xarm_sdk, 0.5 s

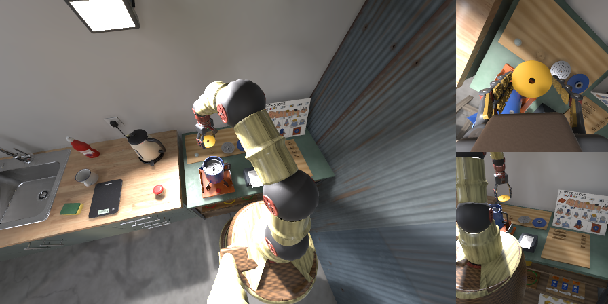R 604 253 1096, 1 0 -100, 70 -71 1, 92. Base. Camera 47 188 1899, 50 -6 -87, -11 -99 0
arm.set_servo_cartesian([603.8, 252.9, 1096.0, 179.5, -0.6, 44.6])
arm.set_gripper_position(593)
base.move(0.0, 0.0, 0.0)

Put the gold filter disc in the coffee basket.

arm.set_servo_cartesian([492.7, 269.8, 1140.6, 180.3, 0.2, 51.9])
arm.set_gripper_position(572)
